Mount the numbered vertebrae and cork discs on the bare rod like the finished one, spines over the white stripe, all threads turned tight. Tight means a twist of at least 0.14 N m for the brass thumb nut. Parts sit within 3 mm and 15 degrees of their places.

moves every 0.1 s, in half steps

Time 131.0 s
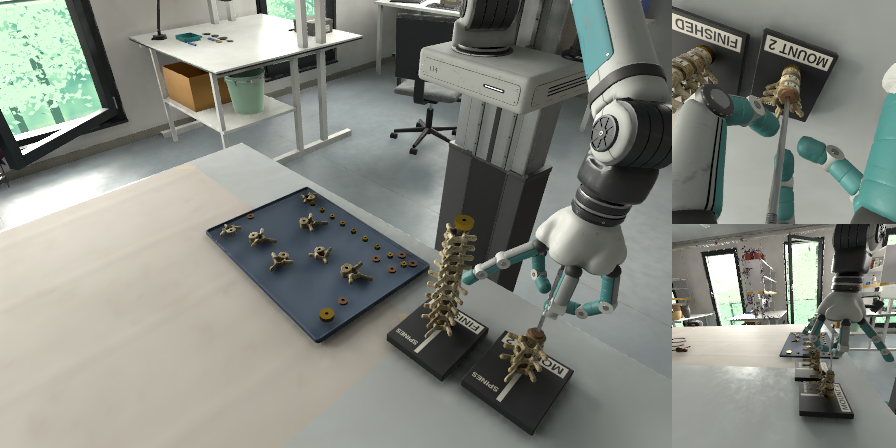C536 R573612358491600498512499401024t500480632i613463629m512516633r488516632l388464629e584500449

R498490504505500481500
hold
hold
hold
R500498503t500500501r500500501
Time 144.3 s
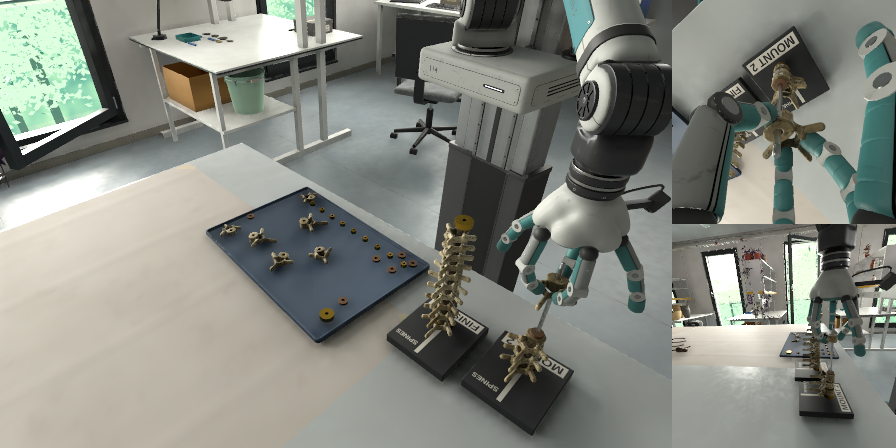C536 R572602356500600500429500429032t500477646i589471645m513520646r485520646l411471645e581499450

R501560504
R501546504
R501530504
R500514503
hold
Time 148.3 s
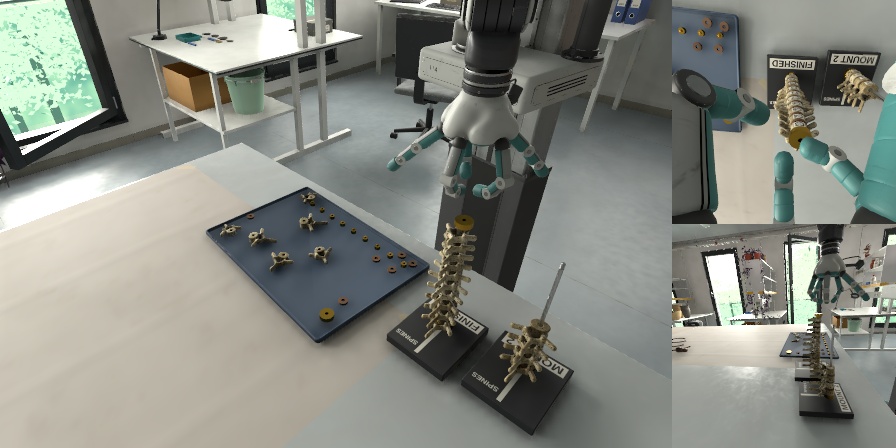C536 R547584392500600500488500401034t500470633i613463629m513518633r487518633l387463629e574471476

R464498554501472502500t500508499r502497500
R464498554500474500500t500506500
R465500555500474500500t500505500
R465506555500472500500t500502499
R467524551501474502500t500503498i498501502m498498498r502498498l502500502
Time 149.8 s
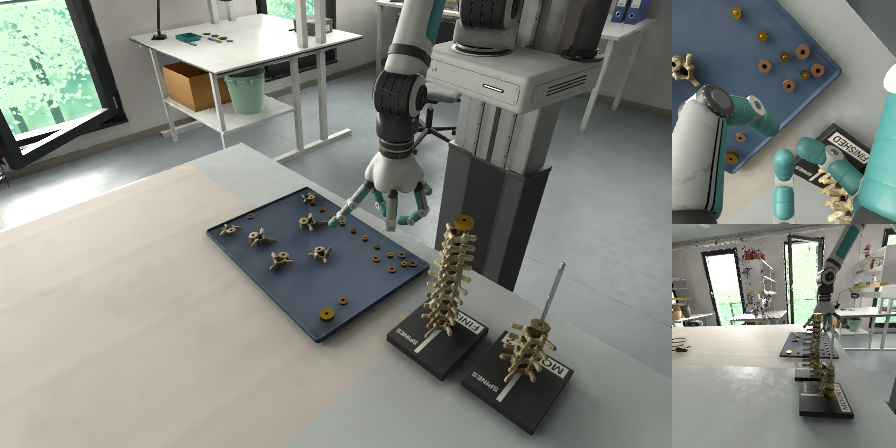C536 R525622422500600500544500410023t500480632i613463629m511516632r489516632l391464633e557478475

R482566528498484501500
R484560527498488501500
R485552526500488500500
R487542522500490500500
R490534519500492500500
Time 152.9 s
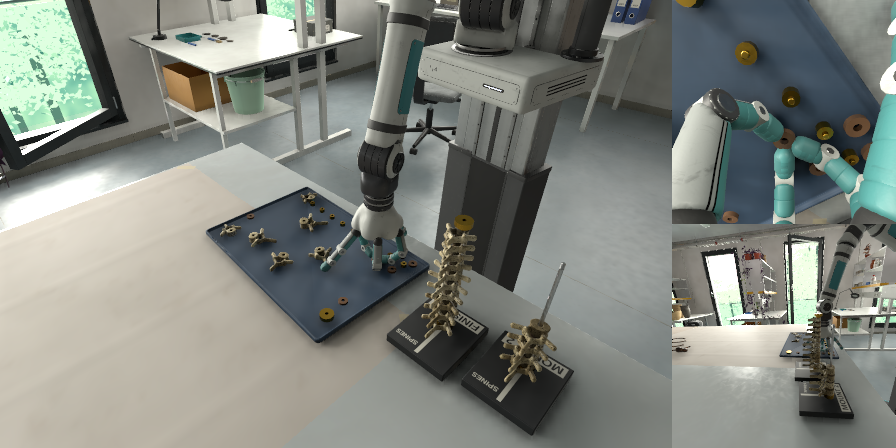C536 R519654431500600500554500416014t500485631i607465634m509512631r491513631l391465633e544499465

R501496504i495502504l504501503
R501490504i495502504
R503480503t500502499i495502504m499498499r501498499
R503472503i495502503m498498499r502498499
R501468504t500502499i495502503r502497499l499499499
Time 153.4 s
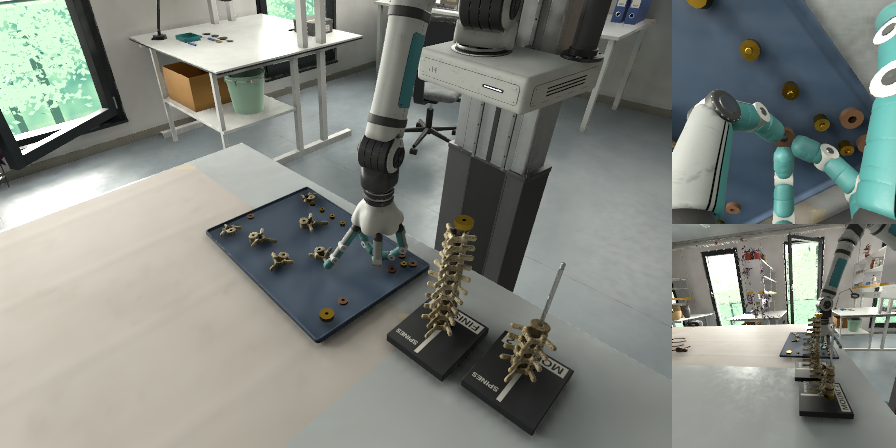C536 R519651431500600500554500416013t500486632i600468639m509512632r491512631l398467639e545496466

R501470504t500503498i495502503m498497498r502497498l499500499
R500482503i494502503l500500499
Ri494502503r503497498l500501500
Ri494502503l499500499
hold
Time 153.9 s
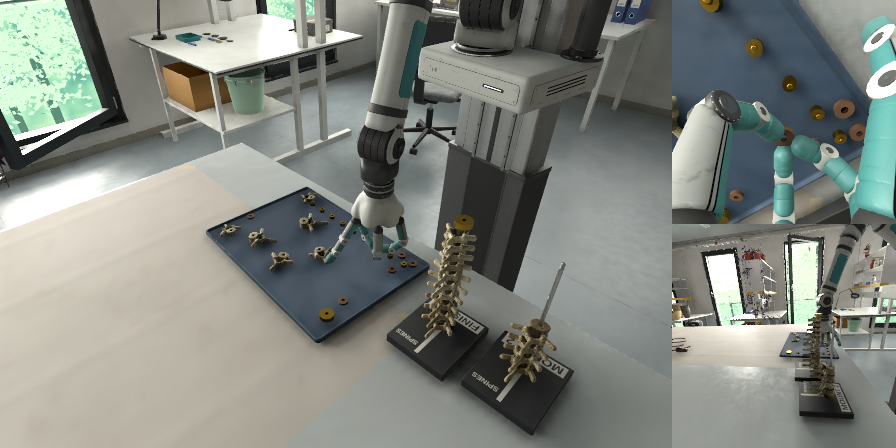C536 R519647431500600500554500416013t500486632i592470643m509512632r491512632l403469642e546493468

R503494500m497497498
R508478494
R514460486
R520442478
R525430471
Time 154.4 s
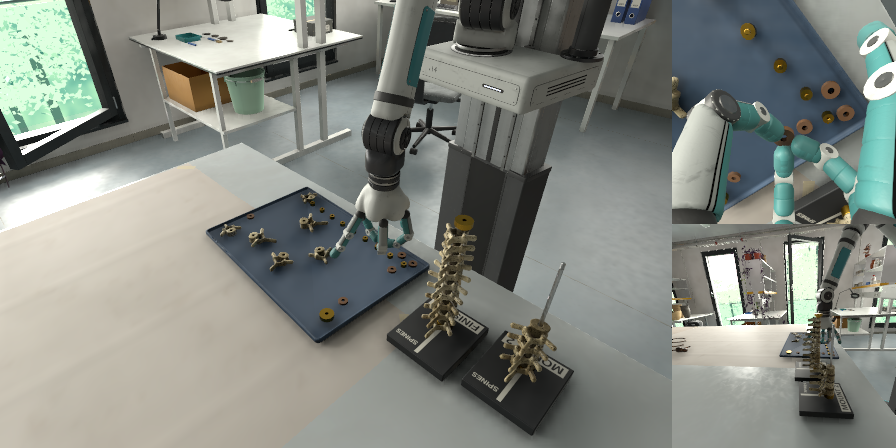C536 R521641428500600500554500416013t500486632i590471645m509512632r491512632l405469643e550488469

R529418463
R534412456500498500500
R537408451
R540408451
R538408452499498498500
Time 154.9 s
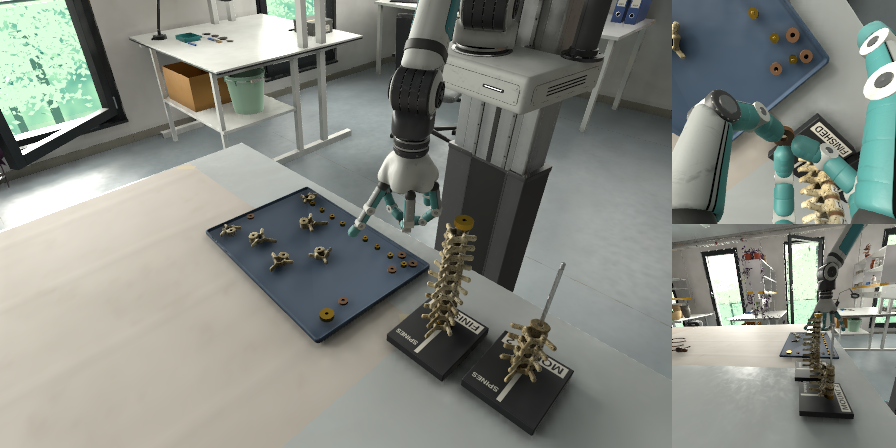C536 R531616415500600500554501416013t500486632i590471645m509512632r491512632l405469643e562476474

R537408451
R537410451
R538412449502498499500
R546420443
R551432433500498500500
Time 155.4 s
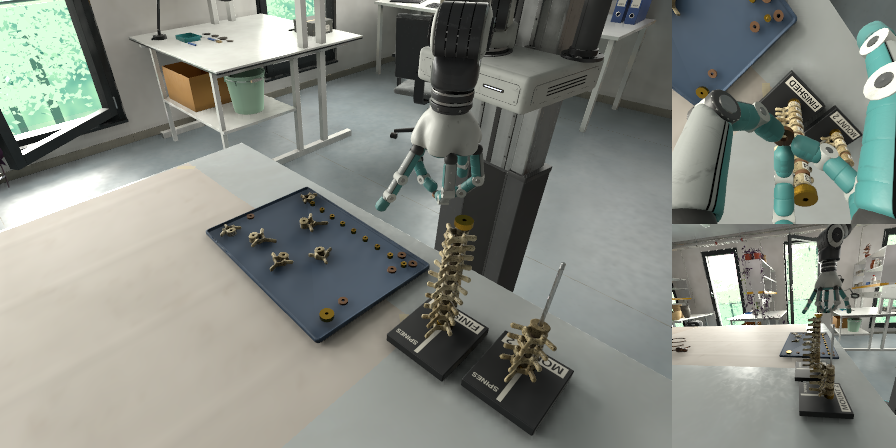C536 R542592400500600500556500417013t500486632i590471645m509512632r491512632l405469643e571470478

R557458425500496500500i499500501r503496496l496498497
R562482419
R566496413499498498500
R566502413497498500500
R564504417497498500500
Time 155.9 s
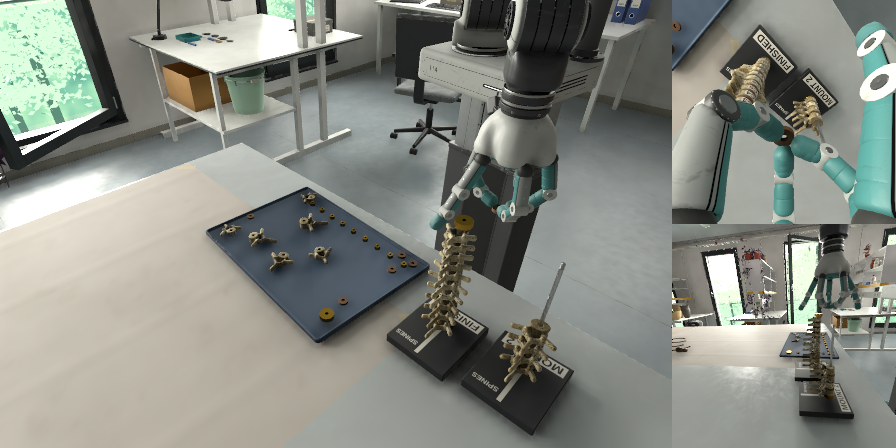C536 R557587379500600501558501418013t500486632i589471645m508511632r491512632l405469643e577478466

R559504424499498498500
R551504433499498498500
R543502445
R533500459498498501500
R524500472
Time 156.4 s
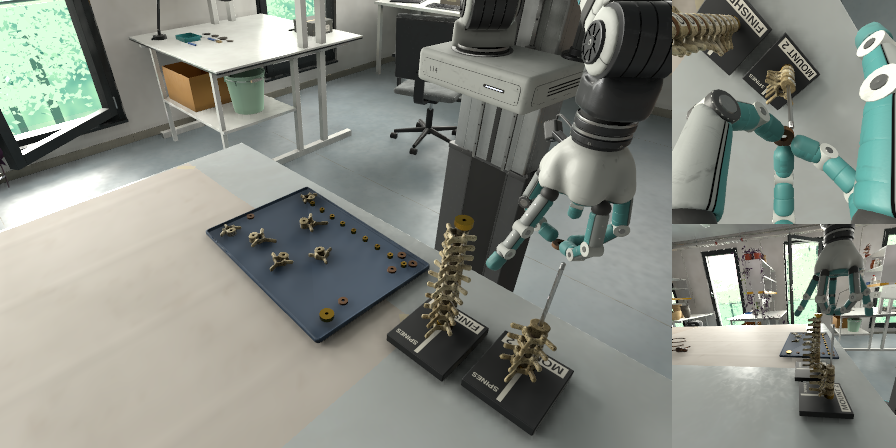C536 R572589359500600501559501419013t500486632i589471645m508511632r491512632l405469643e582491455

R514500488
R504498499499500498500
hold
hold
R500508506
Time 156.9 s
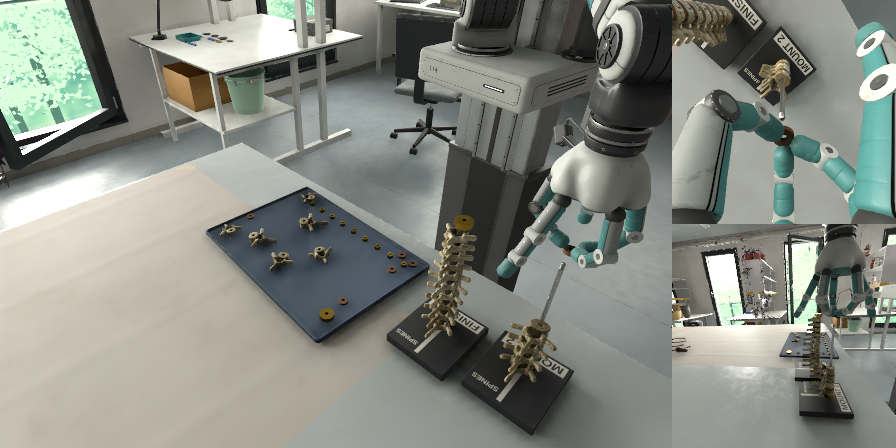C536 R573589357500600500559500420013t500486632i589471645m508511632r491512632l405469643e582493454

R499518508498498501500
R499520508500488500500
R500514506500476500500
R500508503500458500500
R501504504500440500500
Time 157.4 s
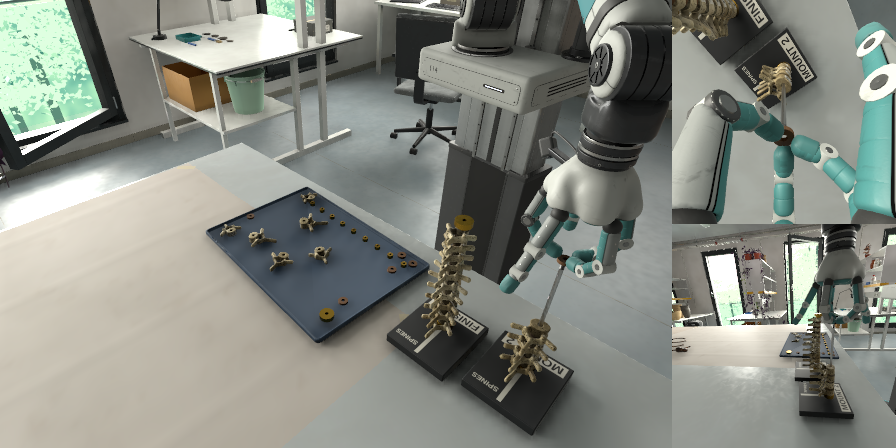C536 R573593358500600500569500428013t500486632i589471645m508511632r491512632l405469643e582494453

R501502504500432500500
R501502504500432500500
R500502503500436500500
R500504503499444498500
R500502503499466498500
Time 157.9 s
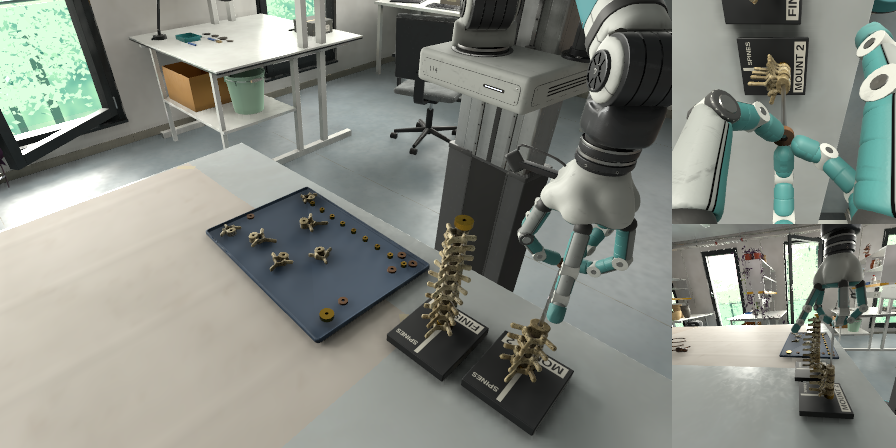C536 R573595358500600501598500481013t500486632i589471645m508511632r491512632l405469643e582494453

hold
hold
R501522504
R501548504
R501570504
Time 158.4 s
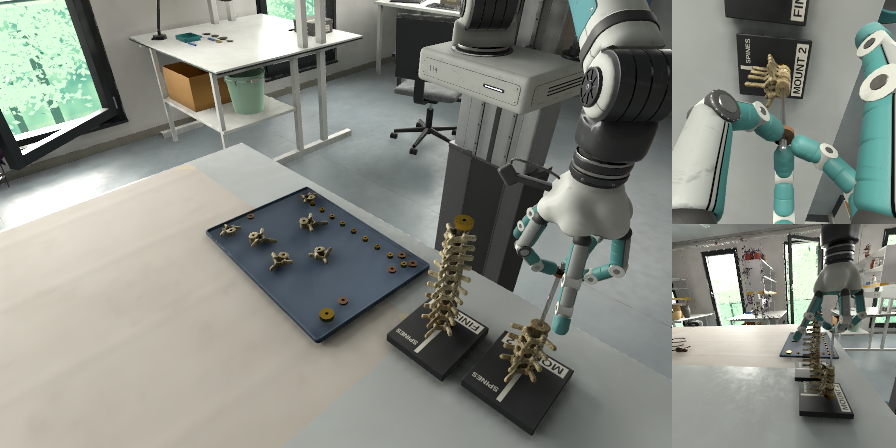C536 R573599358501600500600499490013t500486632i589471645m508511632r492512632l405469643e582496451

R500574503498500501500
R501564504
R501544504t500503499m499497498r502497498l496499498
R501520504t500501499m500499499r501499499l499500499
Rt500499500m500501500r500501500l501500500
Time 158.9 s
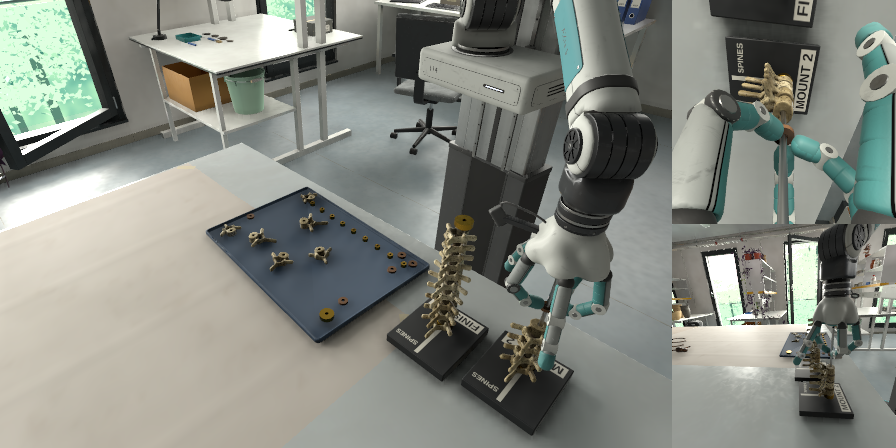C536 R573615358500600500600500490012t500485633i589471645m508511632r492511631l403469642e582503448

Rm500501500r499501500l501500501
Rt500499500m501501500l503501502
Rt500496500i509497495m503503500r497503500l496499497
Ri513496492r498503501l489497492
Ri517495489l490497493
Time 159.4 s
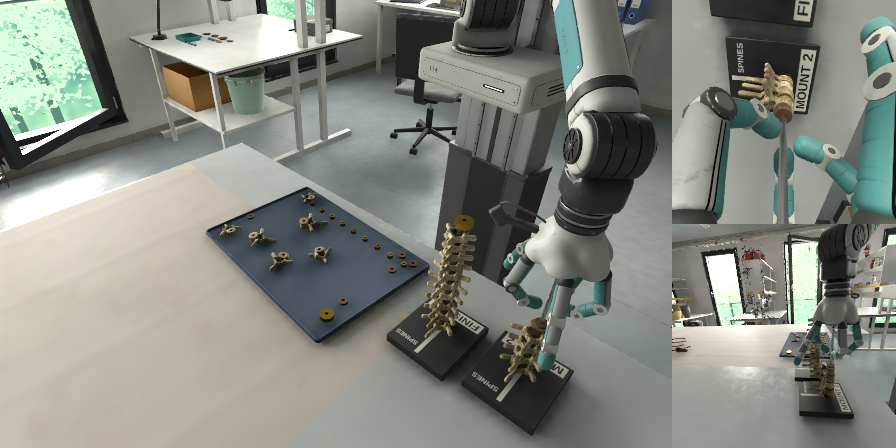C536 R573615358500600500600500490019t500482632i595469642m510514632r490514631l402468641e582503448

Ri513496491m501502501l488496491
Ri510496492l491497492
Ri508497494l492497493
hold
Ri504499497
